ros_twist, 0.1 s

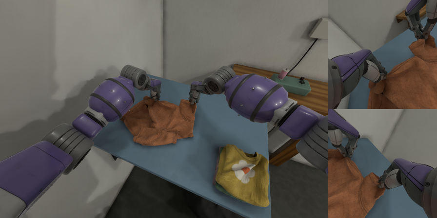R 639 -52 74, -4 13 -99, 97 23 -1, 0, tips 14 42 125, 22 50 126, 4 49 126, -12 47 122. L 652 117 58, 2 -6 -100, -96 28 -3, 0, tips 13 -40 124, 22 -50 126, 4 -50 126, -13 -47 122. Base. Head 8 48. Camera 151 11 545, 66 9 -74, 14 -99 0

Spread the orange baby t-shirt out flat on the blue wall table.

right_twist: {linear: {x: 0.022, y: 0.028, z: -0.001}, angular: {x: 0.01, y: -0.03, z: 0.06}}
right_gripper: {position: 0.000}
right_thumb: {thumb_x: 0.000, thumb_y: 0.000, thumb_z: 0.000}
right_index: {index_x: 0.000, index_y: 0.000, index_z: 0.000}
right_middle: {middle_x: 0.000, middle_y: 0.000, middle_z: 0.000}
right_ring: {ring_x: 0.000, ring_y: 0.000, ring_z: 0.000}
left_twist: {linear: {x: 0.012, y: 0.027, z: 0.000}, angular: {x: 0.00, y: 0.01, z: 0.04}}
left_gripper: {position: 0.000}
left_thumb: {thumb_x: 0.000, thumb_y: 0.000, thumb_z: 0.000}
left_index: {index_x: 0.000, index_y: 0.000, index_z: 0.000}
left_middle: {middle_x: 0.000, middle_y: 0.000, middle_z: 0.000}
left_ring: {ring_x: 0.000, ring_y: 0.000, ring_z: 0.000}
cmd_vel: {linear: {x: -0.023, y: -0.005}, angular: {z: -0.05}}
head: {pan: 0.00, tilt: 0.00}
